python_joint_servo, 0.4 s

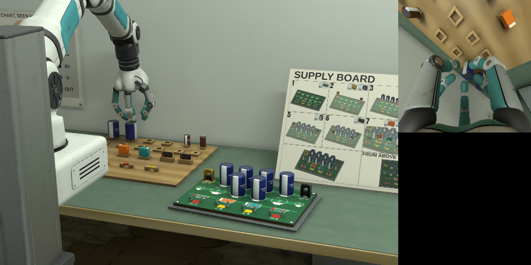R joints -11 57 62 -3 52 -70, 780 137 101, 17 -1 -99, 12 99 1, 40, tips 0 -28 146, 26 -8 146, 16 23 146, -17 23 146, -27 -9 146. Torso joints 702. Base. Camera -863 -684 607, 89 34 -30, 35 -94 -1
arm.servo_j([-0.201, 0.988, 1.084, -0.050, 0.905, -1.216])
arm.gripper.move(0.040)
arm.move_thumb(0.000, -0.028, 0.146)
arm.move_index(0.026, -0.008, 0.146)
arm.move_middle(0.016, 0.023, 0.146)
arm.move_ring(-0.017, 0.023, 0.146)
arm.move_little(-0.027, -0.009, 0.146)
torso.move(0.702)
base.move(0.000, 0.000, 0.000)

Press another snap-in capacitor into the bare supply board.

arm.servo_j([-0.232, 1.082, 0.935, -0.047, 0.955, -1.195])
arm.gripper.move(0.041)
arm.move_thumb(0.000, -0.029, 0.146)
